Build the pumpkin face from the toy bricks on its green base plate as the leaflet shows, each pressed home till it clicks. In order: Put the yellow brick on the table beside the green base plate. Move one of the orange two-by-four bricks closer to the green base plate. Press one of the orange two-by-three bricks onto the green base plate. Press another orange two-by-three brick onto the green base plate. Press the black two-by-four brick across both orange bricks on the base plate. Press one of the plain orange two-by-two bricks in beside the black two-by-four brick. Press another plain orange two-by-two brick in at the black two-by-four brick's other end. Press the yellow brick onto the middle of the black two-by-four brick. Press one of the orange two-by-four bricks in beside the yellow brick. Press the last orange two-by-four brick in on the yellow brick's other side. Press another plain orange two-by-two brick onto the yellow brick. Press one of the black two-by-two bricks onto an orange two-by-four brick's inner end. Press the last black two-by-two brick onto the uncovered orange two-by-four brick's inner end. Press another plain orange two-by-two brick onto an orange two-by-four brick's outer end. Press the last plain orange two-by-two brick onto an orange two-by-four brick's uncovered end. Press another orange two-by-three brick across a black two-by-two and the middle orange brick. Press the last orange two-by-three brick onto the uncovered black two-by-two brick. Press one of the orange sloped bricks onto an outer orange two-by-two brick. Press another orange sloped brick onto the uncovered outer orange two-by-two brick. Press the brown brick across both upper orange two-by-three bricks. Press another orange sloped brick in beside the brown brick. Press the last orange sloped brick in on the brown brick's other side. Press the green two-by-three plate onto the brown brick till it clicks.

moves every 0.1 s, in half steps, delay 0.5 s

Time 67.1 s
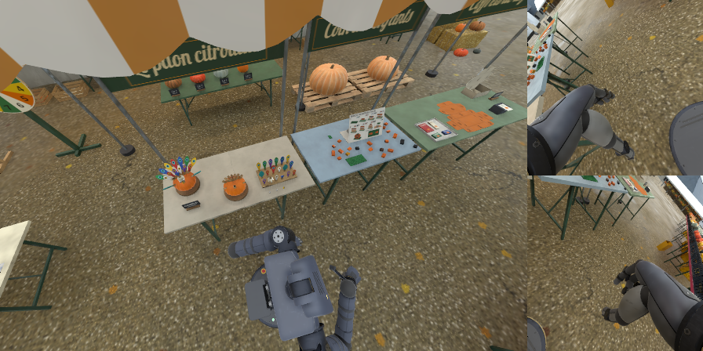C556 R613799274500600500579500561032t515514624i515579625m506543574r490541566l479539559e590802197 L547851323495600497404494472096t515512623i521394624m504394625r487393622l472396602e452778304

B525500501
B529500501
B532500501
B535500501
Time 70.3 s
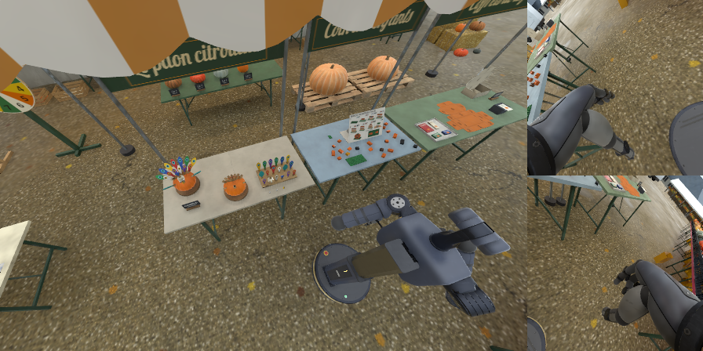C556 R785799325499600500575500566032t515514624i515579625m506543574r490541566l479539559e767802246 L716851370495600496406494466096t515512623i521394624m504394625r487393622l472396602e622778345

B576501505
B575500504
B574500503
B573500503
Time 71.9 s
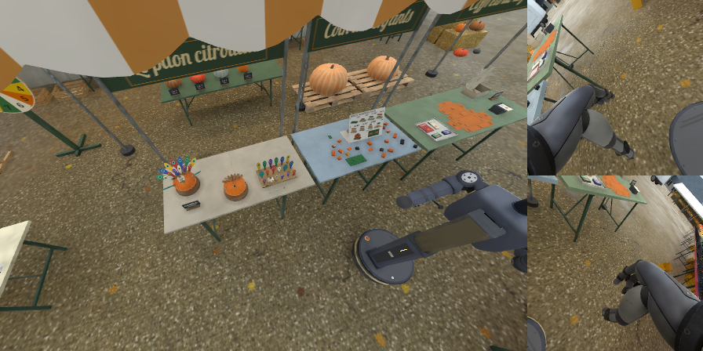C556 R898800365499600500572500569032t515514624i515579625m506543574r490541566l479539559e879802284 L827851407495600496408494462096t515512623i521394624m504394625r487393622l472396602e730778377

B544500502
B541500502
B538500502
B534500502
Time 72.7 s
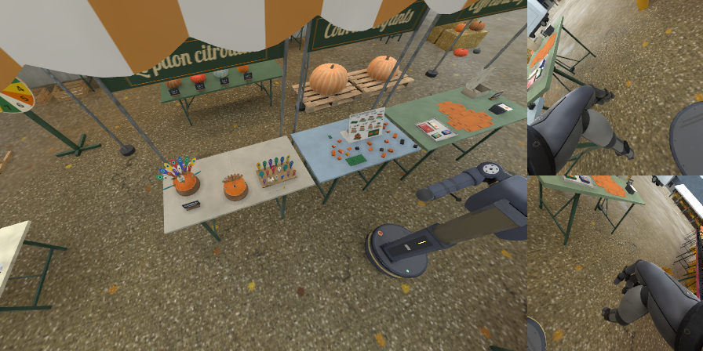C556 R938800381499600500571500570032t515514624i515579625m506543574r490541566l479539559e924802301 L867851421495600496408494460096t515512623i521394624m504394625r487393622l472396602e774778391

B517500501
B514500501
B510500500
B507500500
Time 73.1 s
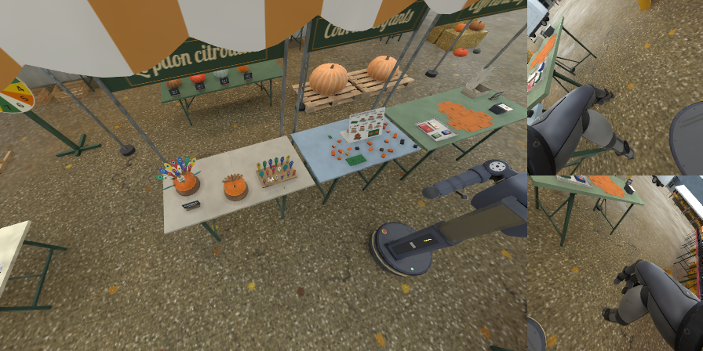C556 R949800385499600500571500571032t515514624i515579625m506543574r490541566l479539559e936802306 L878851426495600496409494460096t515512623i521394624m504394625r487393622l472396602e785778395

hold
B501500502
B502500508
B505500516
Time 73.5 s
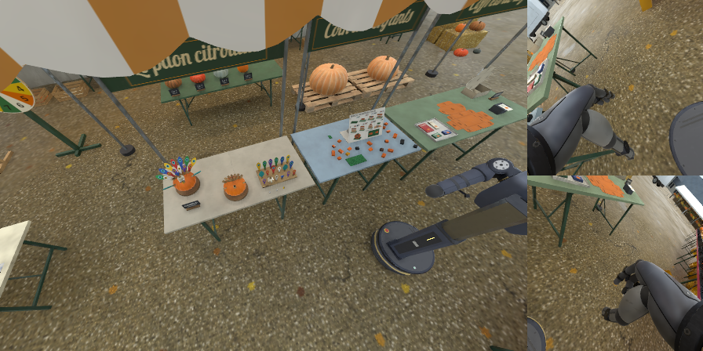C556 R955800388499600500570500571032t515514624i515579625m506543574r490541566l479539559e942802308 L883851428495600496409494460096t515512623i521394624m504394625r487393622l472396602e791778397

B507501524
B508501531
R501500502 B510501537
L498500500 B512501543
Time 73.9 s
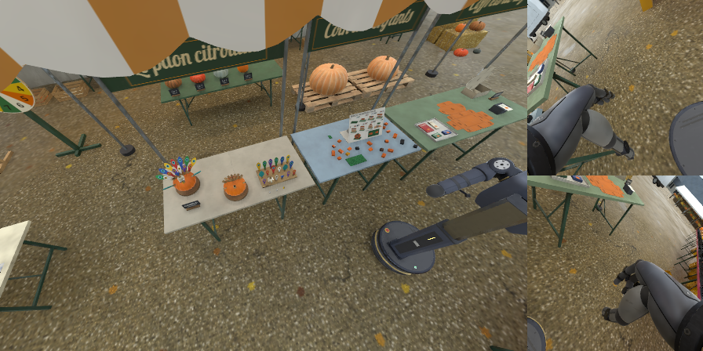C556 R955799389500600500570500572032t515514624i515579625m506543574r490541566l479539559e943802309 L883851428495600496409494459096t515512623i521394624m504394625r487393622l472396602e791778397

B514501550
B516501556
L500500502 B517501561
R500500502 B519501565
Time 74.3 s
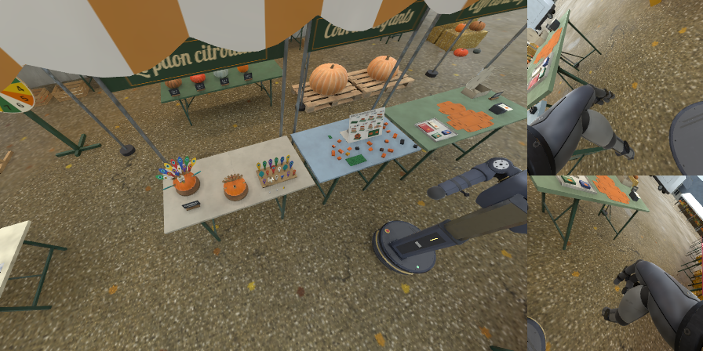C556 R956799398499600500563500577032t515514624i515579625m506543574r490541566l479539559e950802318 L880851431495600496413494451096t515512623i521394624m504394625r487393622l472396602e791778392

R498500501 B520502570
B521502574
B521502577
B522502579
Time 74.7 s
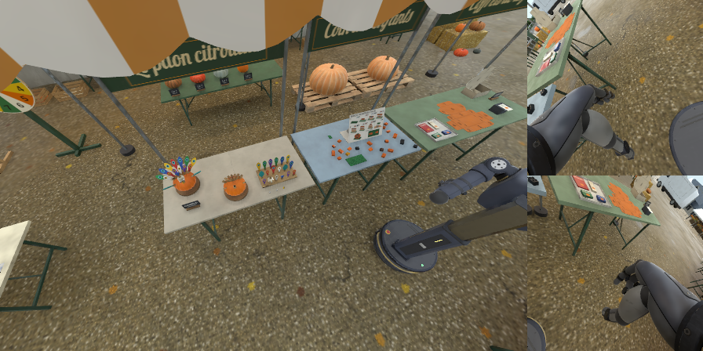C556 R953799416500600500550500587032t515514624i515579625m506543574r490541566l479539559e960802335 L873851436496600495422494438096t515512623i521394624m504394625r487393622l472396602e791778383

B523502582
B524502584
B524502585
B524502586
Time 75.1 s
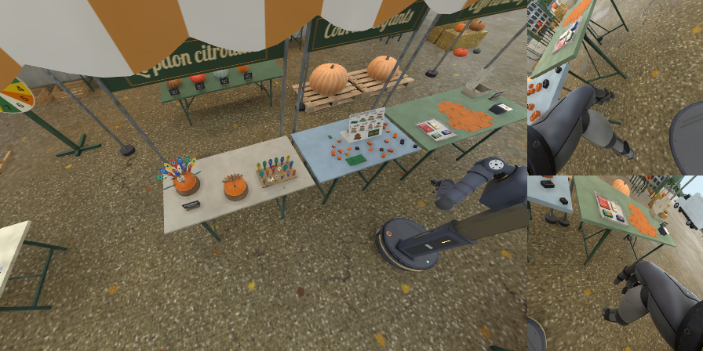C556 R945799438500600500530500595032t515514624i515579625m506543574r490541566l479539559e970802361 L863851440497600494438494422096t515512623i521394624m504394625r487393622l472396602e795778371

B524503585
B524503584
B523502582
B522502579
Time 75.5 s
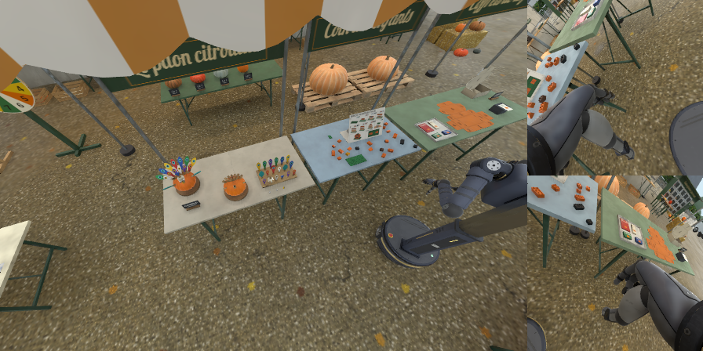C556 R930799461500600500505500600032t515514624i515579625m506543574r490541566l479539559e973802393 L850851443499600494459494409096t515512623i521394624m504394625r487393622l472396602e801778358

B521502578
B521502575
B520502570
B518502566
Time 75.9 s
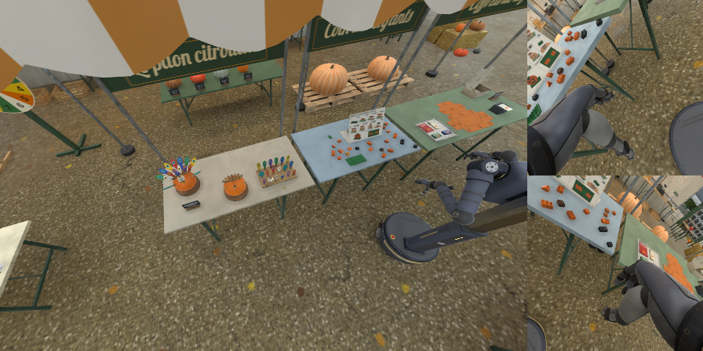C556 R913799477500600500483500599032t515514624i515579625m506543574r490541566l479539559e971802417 L838851442500600494480494402096t515512623i521394624m504394625r487393622l472396602e809778350

B517502561
B516502556
B514502550
B512502544
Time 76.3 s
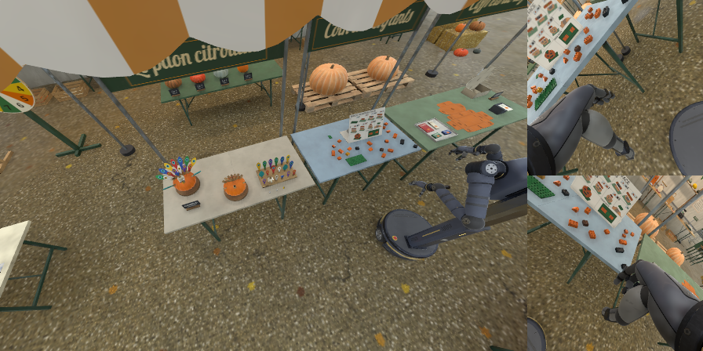C556 R892799490500600500461500592032t515514624i515579625m506543574r490541566l479539559e962802444 L827851438502600494503494400096t515512623i521394624m504394625r487393622l472396602e819778342

B510502538
B508502532
R502500499 B506502525
L502500500 B504501518
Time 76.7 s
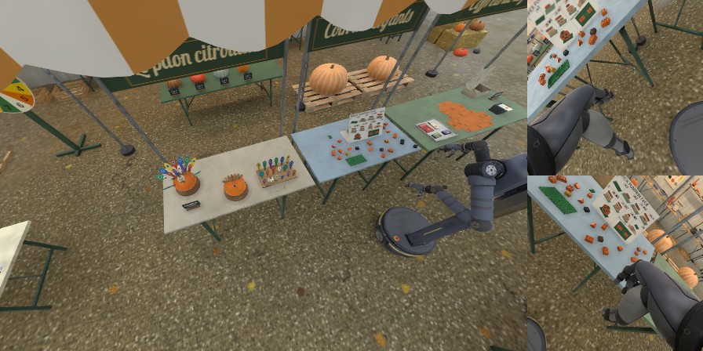C556 R871799497500600499444500583032t515514624i515579625m506543574r490541566l479539559e947802468 L818851434503600494522494403096t515512623i521394624m504394625r487393622l472396602e831778337

R502500500 B503501511
hold
hold
hold
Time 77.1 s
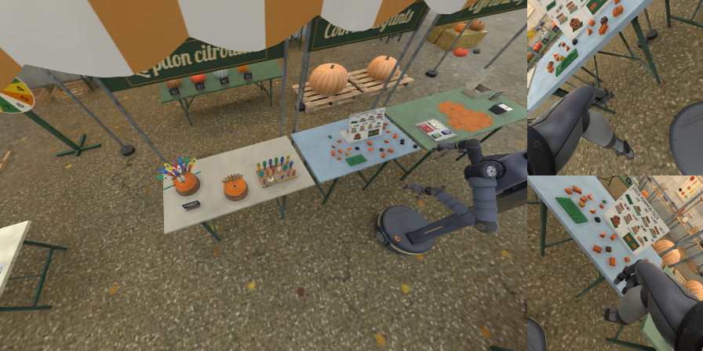C556 R862799498500600499437500577032t515514624i515579625m506543574r490541566l479539559e941802476 L815851431504600495531494405096t515512623i521394624m504394625r487393622l472396602e835778336

hold
B501500501
B503500506
B508500514
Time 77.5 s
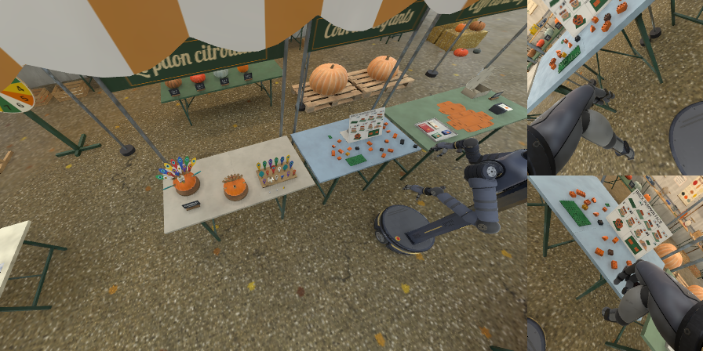C556 R860800499500600499435500576032t515514624i515579625m506543574r490541566l479539559e938802479 L814851430504600495533494406096t515512623i521394624m504394625r487393622l472396602e837778336

B513500524
B517500530
B521501536
R498500501 B525501544
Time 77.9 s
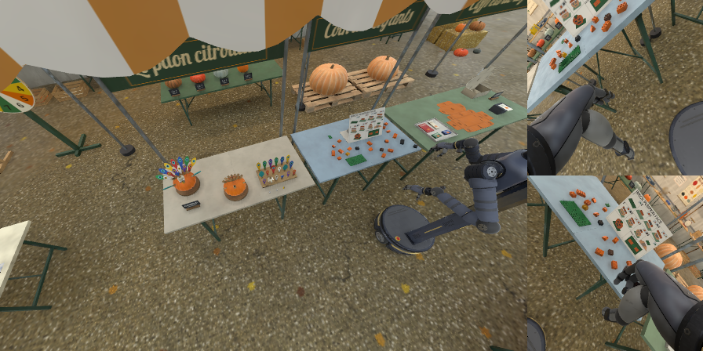C556 R859799499500600500435500576032t515514624i515579625m506543574r490541566l479539559e938802479 L814851430504600495533494406096t515512623i521394624m504394625r487393622l472396602e837778336

B529501551
L498500500 B532501557
B535502564
B538502569
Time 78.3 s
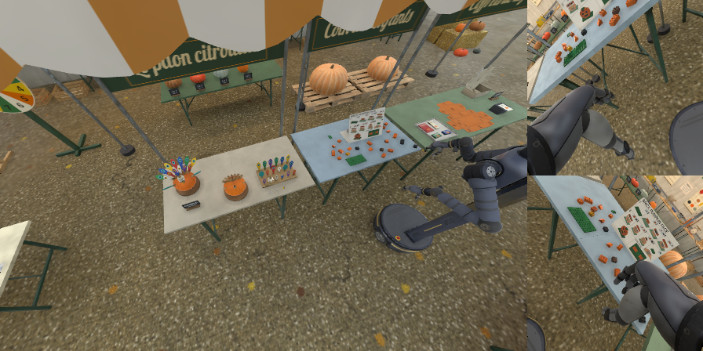C556 R847799502500600500427500568032t515514624i515579625m506543574r490541566l479539559e927802491 L809851429504600495543494410096t515512623i521394624m504394625r487393622l472396602e843778338

R498500500 B540502573
B541502577
B541503581
R499500498 L500500498 B542503583
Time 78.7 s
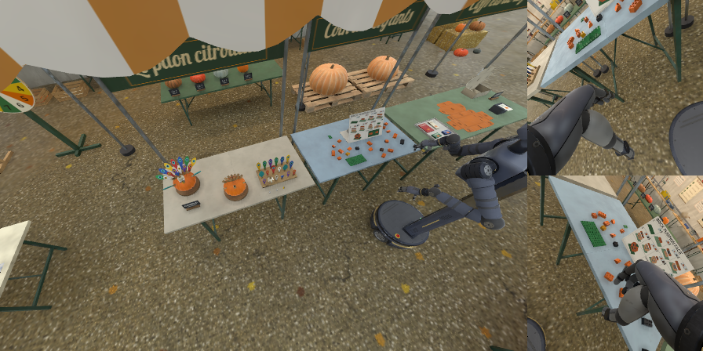C556 R828799506500600500417500556032t515514624i515579625m506543574r490541566l479539559e912802505 L802851428505600496556494418096t515512623i521394624m504394625r487393622l472396602e848778342

B543503582
B542503581
B541503580
B539503577
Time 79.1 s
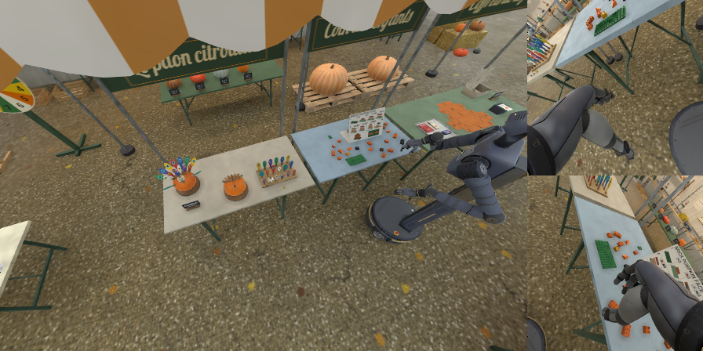C556 R796799506500600499406500533032t515514624i515579625m506543574r490541566l479539559e873802527 L790851423506600497576494435096t515512623i521394624m504394625r487393622l472396602e858778353

B538503573
B535502568
B533502562
B529502556
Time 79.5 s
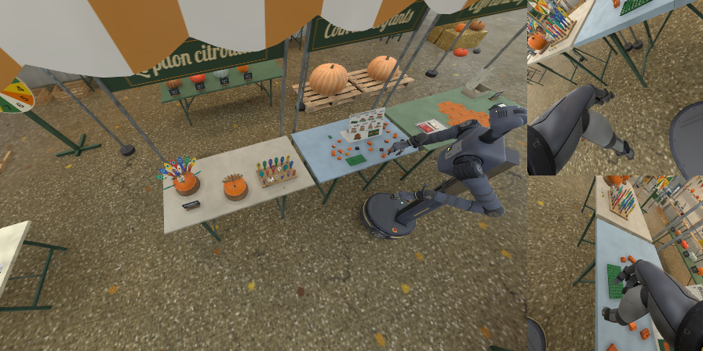C556 R766800497500600500400500509032t515514624i515579625m506543574r490541566l479539559e836802537 L781851416506600499589494455096t515512623i521394624m504394625r487393622l472396602e864778364

B525502550
B521501540
L502500500 B518501532
B513501525
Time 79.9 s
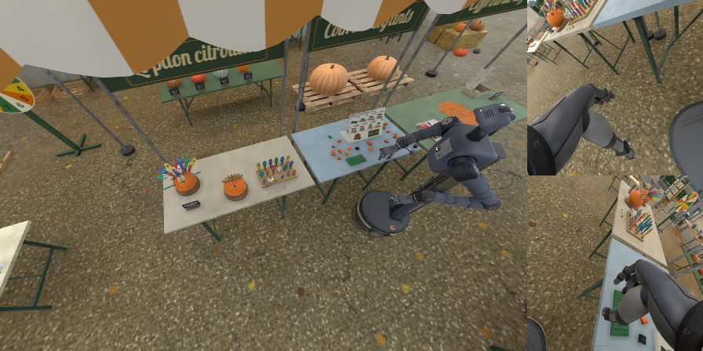C556 R743800484501600500401501489032t515514624i515579625m506543574r490541566l479539559e804802538 L775851408507600500597494475096t515512623i521394624m504394625r487393622l472396602e867778374

R501500502 B508501517
R503500503 B504501509
hold
hold
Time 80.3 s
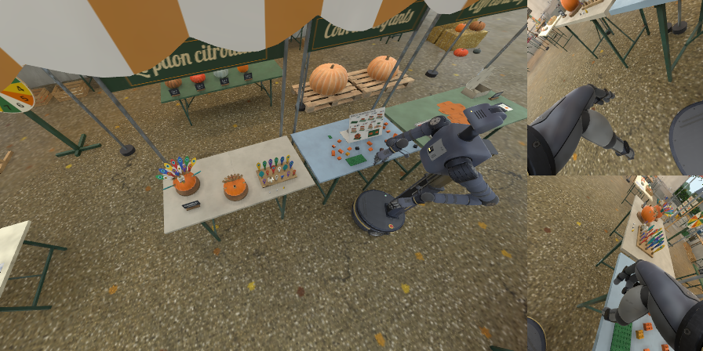C556 R731799474501600500403501476032t515514624i515579625m506543574r490541566l479539559e784802535 L772851403506600501599494487096t515512623i521394624m504394625r487393622l472396602e867778381

hold
L498500500
hold
hold
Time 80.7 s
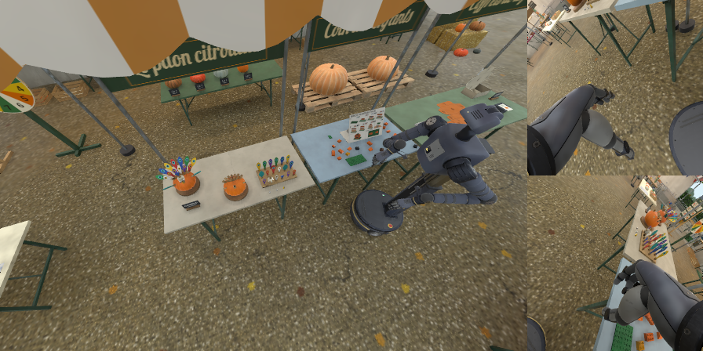C556 R728800472500600500404500473032t515514624i515579625m506543574r490541566l479539559e779802535 L771851402506600501599494490096t515512623i521394624m504394625r487393622l472396602e867778383

hold
B500500500
R500508500e500508500 L500508500e500508500
R500522500e500524500 L500522500e500524500
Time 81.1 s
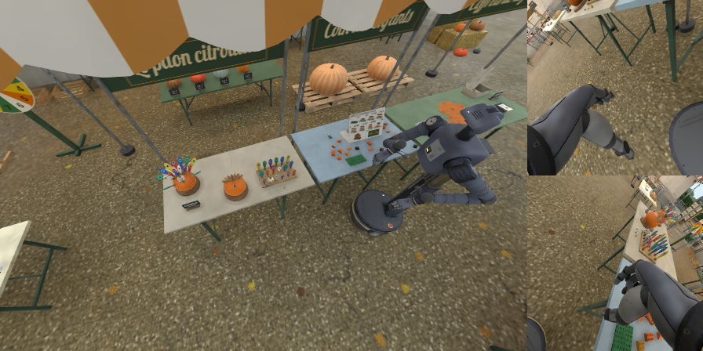C556 R728800472500600500404500473032t515514624i515579625m506543574r490541566l479539559e779802535 L771851402506600501599494490096t515512623i521394624m504394625r487393622l472396602e867778383

R500540500e500538500 L500538500e500538500
R500546500e502544500 L500546500e500544500
R500546500e504544501 L500548500e500544500
R500538500e498540500 L500538500e500540500
R500524500e494528499 L500522500e502528500
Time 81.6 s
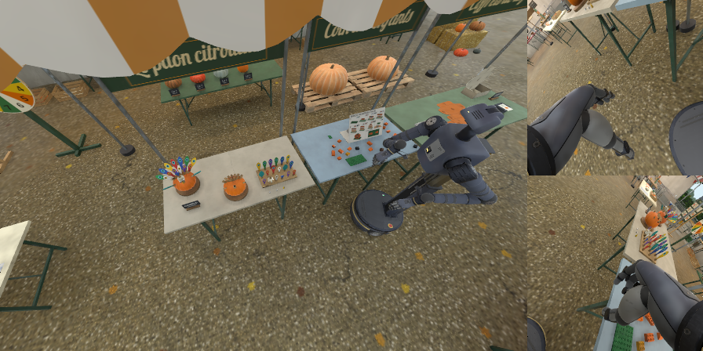C556 R728800472500600500404500473032t515514624i515579625m506543574r490541566l479539559e779802535 L771852401506600501599494490096t515512623i521394624m504394625r487393622l472396602e867778383

Le502512500
hold
hold
hold
